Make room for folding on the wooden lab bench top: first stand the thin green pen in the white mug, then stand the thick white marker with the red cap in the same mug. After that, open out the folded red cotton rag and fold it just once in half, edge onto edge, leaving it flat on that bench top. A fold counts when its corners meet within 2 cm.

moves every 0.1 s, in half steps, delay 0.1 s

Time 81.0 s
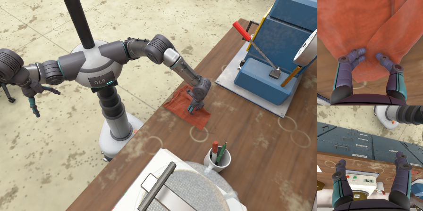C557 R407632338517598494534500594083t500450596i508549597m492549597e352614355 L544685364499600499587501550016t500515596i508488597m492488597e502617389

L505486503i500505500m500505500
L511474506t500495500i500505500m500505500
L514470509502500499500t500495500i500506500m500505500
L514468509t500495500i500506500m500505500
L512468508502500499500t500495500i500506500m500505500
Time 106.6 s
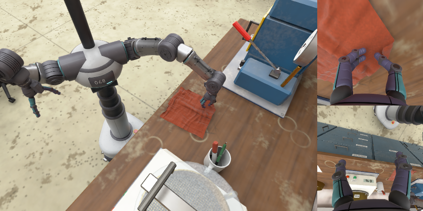C557 R407632338517598494534500594083t500450596i508549597m492549597e352614355 L560683370502600500599498516014t500513596i508488597m492488597e514622398

L506506500t500502500i500499500m500498500
L508500501t500504500i500495500m500495500
L508500501t500501500i500497500m500497500
L508502501t500505500i500493500m500493500
L507500502t500502500i500496500m500496500
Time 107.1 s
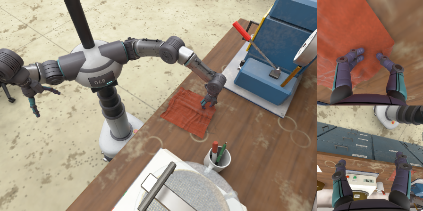C557 R407632338517598494534500594083t500450596i508549597m492549597e352614355 L561685370502600500599498516022t500517596i508484597m492484597e516624398

L508500503t500505500i500493500m500493500
L508500501t500502500i500495500m500496500
L508500501t500505500i500493500m500493500
L507500502t500503500m500495500
L508500503t500505500i500493500m500493500
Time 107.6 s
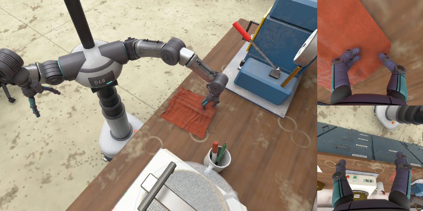C557 R407632338517598494534500594083t500450596i508549597m492549597e352614355 L563685370502600500599498516033t500521596i508477596m492477596e517627398

L507500502t500503500i500495500m500495500
L508500501t500506500i500493500m500493500
L508500501t500503500i500496500m500496500
L508500501t500506500i500493500m500493500
L507500502t500503500i500496500m500496500
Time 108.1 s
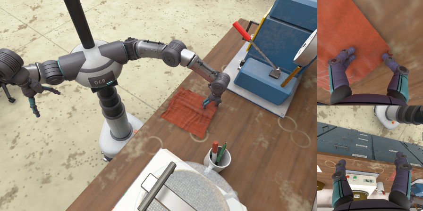C557 R407632338517598494534500594083t500450596i508549597m492549597e352614355 L566685371502600501599498516048t500527596i508469596m492469596e518629398

L507500502t500506500i500497500
L507500502t500504500i500499500
L508500501t500506500i500497500m500497500
L507500502t500508500i500495500m500495500
Lt500510500i500492500m500492500
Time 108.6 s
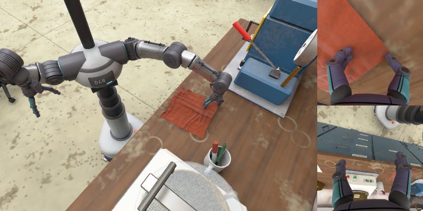C557 R407632338517598494534500594083t500450596i508549597m492549597e352614355 L568685371502600500599498516058t500533596i508464596m492464596e519632398

L503494500t500511500i500489500m500489500
L501462502i500492500m500492500
L500432500i500496500m500496500
L500446500t500502500i500501500
L500478500m500501500
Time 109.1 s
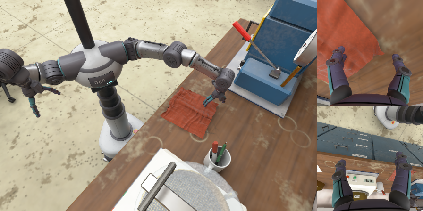C557 R407632338517598494534500594083t500450596i508549597m492549597e352614355 L568678371502600500599498516083t500546596i508452596m492452596e519631399

hold
hold
L471496491500488500500t500498500i500502500m500502500
L444490482500476500500t500494500i500505500m500505500
L430486481500470500500t500491500i500509500m500509500e447426488
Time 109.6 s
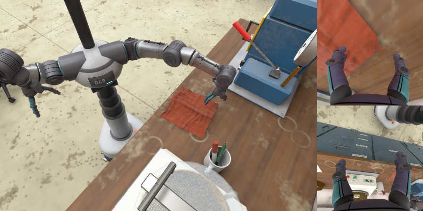C557 R407632338517598494534500594083t500450596i508549597m492549597e352614355 L566675370502600500598498519082t500547596i508454597m492454597e518627399

L430488481498470501500t500490500i500511500m500511500e446442486
L433490481498470501500t500491500i500511500m500511500
L433492481498470501500t500493500i500512500m500511500
L432494480498470501500t500494500i500512500m500512500
L432494480500470500500t500495500i500512500m500512500
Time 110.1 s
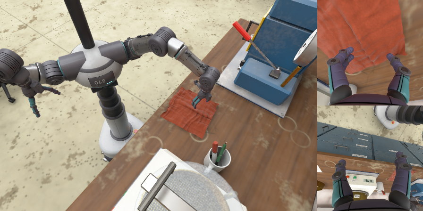C557 R407632338517598494534500594083t500450596i508549597m492549597e352614355 L548672365502600500589498545055t500534596i508468597m492468597e504612396

L432496480500470500500t500494500i500511500m500512500
L432498480498470501500t500493500i500505500m500505500
L432498480498470501500t500492500i500504500m500505500
L432500480498470501500t500492500
L432502480498470501500t500495500i500502500e442494482
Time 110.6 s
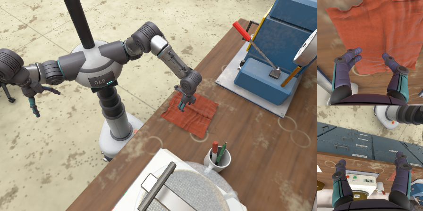C557 R407632338517598494534500594083t500450596i508549597m492549597e352614355 L530671360501600500573499568034t500526596i508481597m492480597e490606392

L432504480500470503500t500495500
L432504480501470502500t500495498i500504499m500504499
L438504480500472500500t500498500i500501500m500501500e460494497
L460504487500482500500t500499500e481494503
Lm500499500e497498503
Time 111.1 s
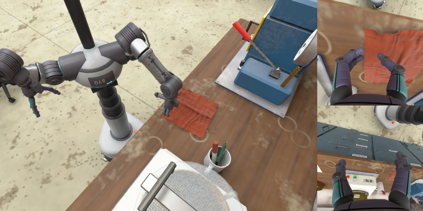C557 R407632338517598494534500594083t500450596i508549597m492549597e352614355 L512672354501600500552499586023t500518596i508484596m492484596e476605389

Li500499500m500499500
hold
L501504502498502501500
L503538503498506501500e524506497
L504570505498508501500e535516488
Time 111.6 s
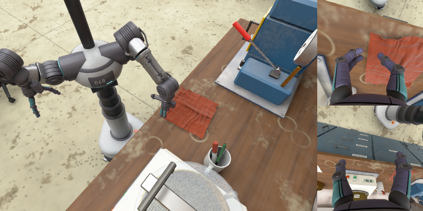C557 R407632338517598494534500594083t500450596i508549597m492549597e352614355 L510673354500600500550500587024t500518596i508483597m492483597e476604390

L503564503498506501500
L501540502
L500516500
hold
L500502500
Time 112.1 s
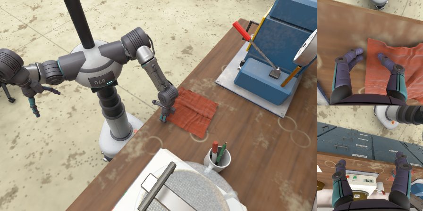C557 R407632338517598494534500594083t500450596i508549597m492549597e352614355 L511685354500600499553501585024t500518596i508483597m492483597e482608387

Lt500496500i500503500m500503500
Lt500495500i500505500m500505500
hold
Lt500495500i500505500m500505500
Lt500495500i500505500m500505500
Lt500495500i500505500m500505500
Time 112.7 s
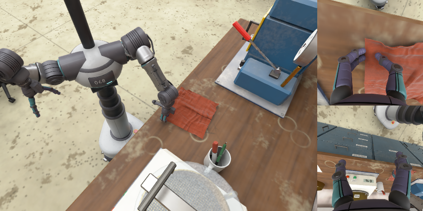C557 R407632338517598494534500594083t500450596i508549597m492549597e352614355 L511685354500600499553501585014t500514596i508488597m492488597e482608387

Lt500495500i500505500m500505500
Lt500496500i500505500m500505500
Lt500496500i500505500m500505500
Lt500496500i500505500m500505500
Lt500496500i500505500m500505500
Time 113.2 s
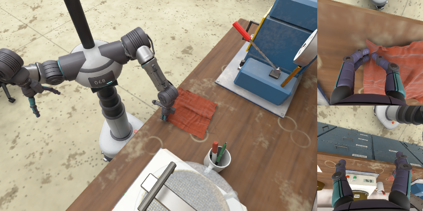C557 R407632338517598494534500594083t500450596i508549597m492549597e352614355 L511685354500600499553501585002t500507596i508494597m492495597e482608387

Lt500496500i500506500m500505500
Lt500495500m500506500
Lt500499500i500507499m500506499
Lt500494497i500506497m500505497
Lt500489495i500510495m500509495
Lt500485493i500512494m500511494
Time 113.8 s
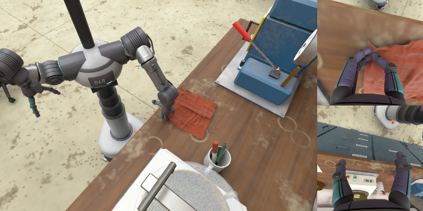C557 R407632338517598494534500594083t500450596i508549597m492549597e352614355 L511685354500600499553501585000t500507597i508496598m492498598e482608387

hold
L503494503
L505478509
L508462515
L508456515
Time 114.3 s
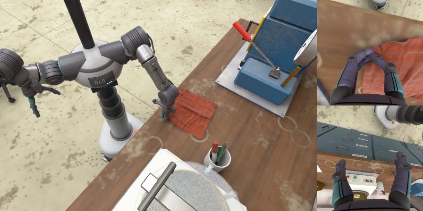C557 R407632338517598494534500594083t500450596i508549597m492549597e352614355 L512683355500600499553501585000t500505596i508499597m492498598e482607388

L506468510
L505484506
hold
hold
hold
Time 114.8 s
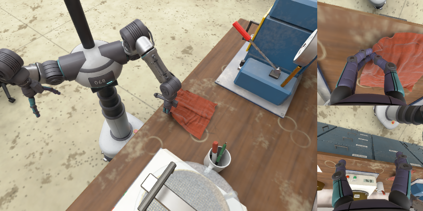C557 R407632338517598494534500594083t500450596i508549597m492549597e352614355 L513677357500600499553501585000t500505596i508499597m492498598e481603392

L513476521488500508500
L527454546476502515500
L536452562469502519500
L540464566470502521500
L541478568470502521500
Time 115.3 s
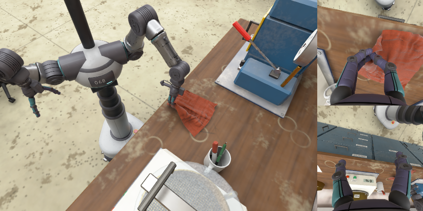C557 R407632338517598494534500594083t500450596i508549597m492549597e352614355 L519668367489598482553521582000t500505596i508499597m492498598e488597405

L541492571469502519500
L539508569469502519500e558516587
L537520561470500521500e550524563
L531534550472500519500e550532544
L526544541470502518500e551540537
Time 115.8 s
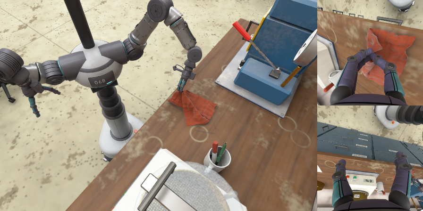C557 R407632338517598494534500594083t500450596i508549597m492549597e352614355 L529669384471585456546553571000t500505597i508499597m492498597e504599428

L519548531472502517500e552546529
L513548521476502515500e545548521
L505530509485500510500e529532512
L500510503
L500500500500500500500
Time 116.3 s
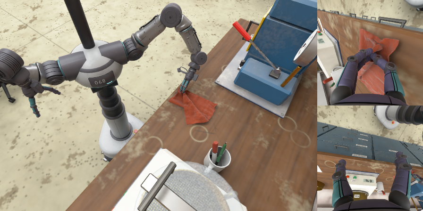C557 R407632338517598494534500594083t500450596i508549597m492549597e352615355 L532679389460570441539572558000t500505597i508499597m492498597e515610435

L500500500
hold
Lt500492496i500504497m500505497
Lt500502498i500495499m500496499
Lt500508499i500489499m500489499
Lt500510500i500488500m500488500
Li500489501m500490500
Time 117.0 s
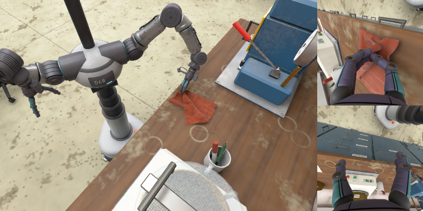C557 R407632338517598494534500594083t500450596i508549597m492549597e352614355 L532679389460570441539571558000t500507595i508496596m492496597e516610435

Lt500504500i500495500m500495500
Lt500501500i500498500
hold
hold
L505482509507500496500e484480485
L510462515515500490500t500502500i500498500m500498500e465462467
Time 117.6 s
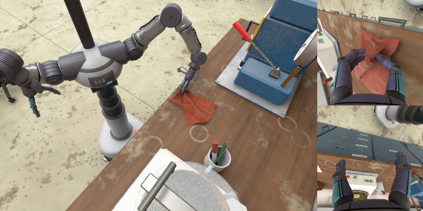C557 R407632338517598494534500594083t500450596i508549597m492549597e352614355 L532679389460570441539571558017t500514596i508487596m492486597e516610435

L509456498521504482500t500504500i500496500m500496500e454456445
L506458473524508476500e450462427
L505464451523512475500e454474423
L503470434520518474500
L504478425520520474500
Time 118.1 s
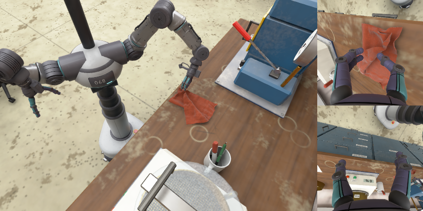C557 R407632338517598494534500594083t500450596i508549597m492549597e352614355 L534670386471585457553552567024t500518596i508483597m492483597e504600420

L505486424520520474500
L505494424521520476500
L504502425521522476500
L504510425521522479500
L505516427523522480500
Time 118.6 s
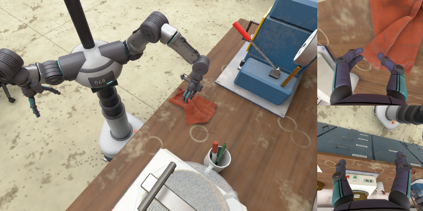C557 R407632338517598494534500594083t500450596i508549597m492549597e352614355 L536667366486597479575524562024t500518596i508483597m492483597e498604401

L505524427523522480500
L503528431521520482500
L501520456514512488500
L501506483
L502498499500502500500
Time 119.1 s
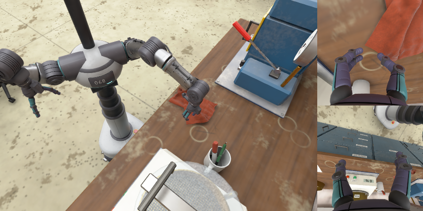C557 R407632338517598494534500594083t500450596i508549597m492549597e352614355 L537673349500600499587501550024t500518596i508483597m492483597e496617385

hold
hold
L497538500
L496572501502498499500
L496566501
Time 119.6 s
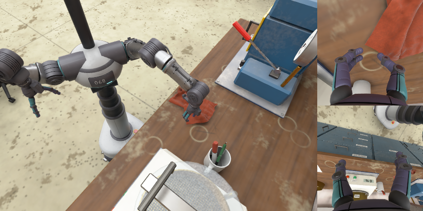C557 R407632338517598494534500594083t500450596i508549597m492549597e352614355 L537676348500600499587501549024t500518596i508483597m492483597e497618385

L498538501
L498516501
L500504500
hold
Lt500499500i500501500m500501500
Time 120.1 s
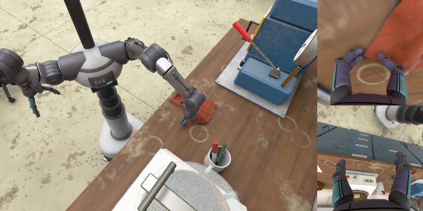C557 R407632338517598494534500594083t500450596i508549597m492549597e352614355 L536685349500600500587500550024t500518596i508483596m492483597e497621383

Lt500496500i500504500m500505500
hold
Li500504500
Lt500496500i500504500m500505500
Li500504500m500505500
Lt500496500i500504500
Li500504500m500505500
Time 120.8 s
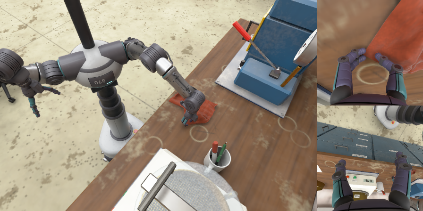C557 R407632338517598494534500594083t500450596i508549597m492549597e352614355 L536685349500600500587500550014t500513595i508488596m492489597e497622383

Lt500497500i500504500m500505500
Lt500497501i500504500
Lt500497501i500504500m500505500
Lt500497501i500504500m500505500
Lt500496500i500505500m500505500
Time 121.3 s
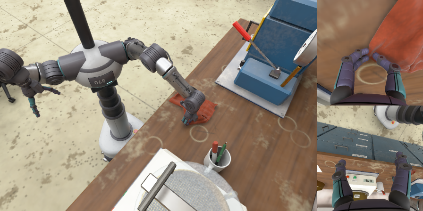C557 R407632338517598494534500594083t500450596i508549597m492549597e352614355 L536685349500600500587500550005t500509596i508493597m492494597e497622383

Lt500495500i500505500m500505500
Li500505500m500505500
Lt500496500i500505500m500505500
Lt500495500i500506500
Lt500496498i500504498m500504498
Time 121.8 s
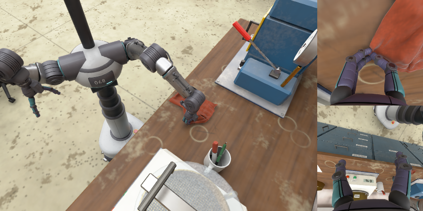C557 R407632338517598494534500594083t500450596i508549597m492549597e352614355 L536685349500600500587500550000t500506596i508497598m492500598e497621383

Lt500491496i500508496m500508496
Lt500487493i500512494m500510494
L501502502
L507488505
L514470509
L518458511
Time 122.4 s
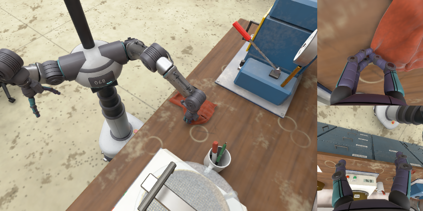C557 R407632338517598494534500594083t500450596i508549597m492549597e352615355 L537683349500600500587500550000t500504596i508499598m492504596e498621383

L518460511
L511474506
hold
hold
hold
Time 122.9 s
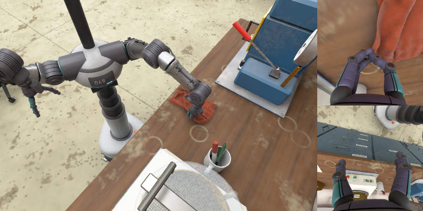C557 R407632338517598494534500594083t500450596i508549597m492549597e352614355 L540677351500600500587500550000t500504596i508499598m492504596e499619386

hold
L519480515493502514500
L538462528486502526500
L553462536481502530500
L557470538480502528500
L557482541475504520500
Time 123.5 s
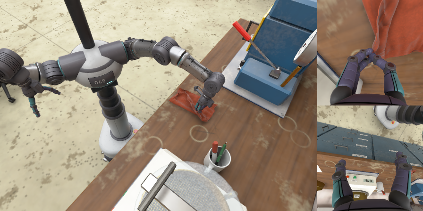C557 R407632338517598494534500594083t500450596i508549597m492549597e352614355 L548670356483598490586520548000t500504596i508499598m492504596e509621392

L555494542468504509500
L553504539466506503500
L547512533465508499500
L541524528465510496500
L532532525466510495500i500510494
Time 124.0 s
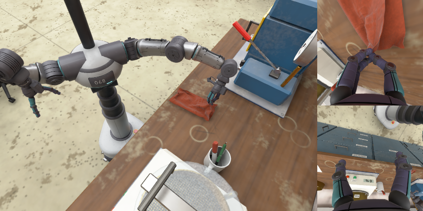C557 R407632338517598494534500594083t500450596i508549597m492549597e352614355 L562670366475590463586538534000t500504596i508499598m492504596e521629404

L524540519468512496500
L516544512472514498500
L509528508483510499500
hold
L500500500497500500500
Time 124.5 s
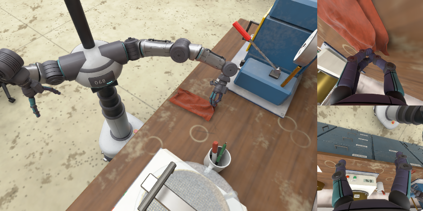C557 R407632338517598494534500594083t500450596i508549597m492549597e352614355 L567679369472580446589542516000t500503596i508499597m492504596e527636412

hold
hold
L510500505498500494500
L518500508495500488500
L514500507495500491500
